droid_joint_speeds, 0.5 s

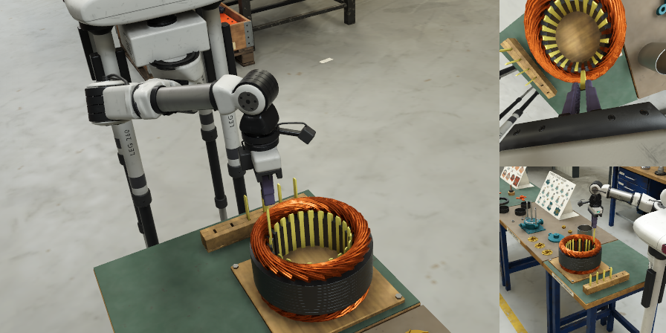R joints 44 112 -82 86 -68 99 -33, 775 25 1063, 0 0 -100, 98 -21 0, 12. Torso joints 593. Base. Camera 1635 -278 1725, -80 25 -54, 37 92 -11

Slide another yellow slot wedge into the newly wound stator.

[0.03, -0.08, -0.08, 0.14, -0.09, -0.12, 0.06, 1.00, 0.000, 0.000, 0.000, 0.000]
